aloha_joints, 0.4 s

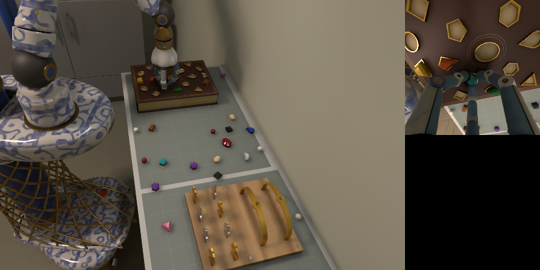R joints -77 28 -52 119 30 46 33, 382 215 69, 1 0 -100, 90 -43 1, 20, tips 0 -18 147, 15 8 146, -16 9 147. Torso joints 521. Base. Camera 545 -653 711, -1 70 -72, 99 8 7
[-1.347, 0.484, -0.907, 2.084, 0.525, 0.810, 0.569, 0.14, 0.000, -0.018, 0.147, 0.015, 0.008, 0.146, -0.016, 0.009, 0.147, 0.521, 0.000, 0.000, 0.000]

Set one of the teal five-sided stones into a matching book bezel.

[-1.351, 0.477, -0.913, 2.083, 0.516, 0.817, 0.574, 0.19, 0.000, -0.021, 0.147, 0.018, 0.011, 0.146, -0.019, 0.010, 0.147, 0.521, 0.000, 0.000, 0.000]
